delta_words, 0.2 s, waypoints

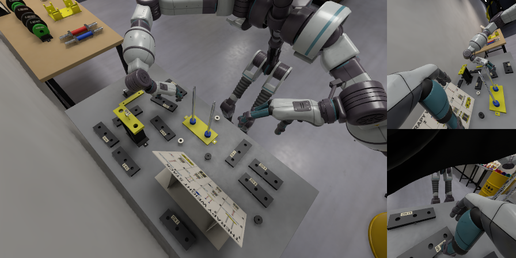R -113 777 650, -2 97 26, 100 0 8, 72, tips 21 11 153, 30 104 155, 5 103 155. L 241 497 303, -30 95 4, 95 30 -11, 119, tips 21 14 152, 30 -130 154, 6 -130 154. Base. Camera 881, 3 87 50, 100 -3 0

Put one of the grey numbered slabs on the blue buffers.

R right 8 down 9 away 59 tipnear 5 ccw 15 tipright 1 close 1t500501500i500499500m501500500 L right 0 tipaway 0 B500500500
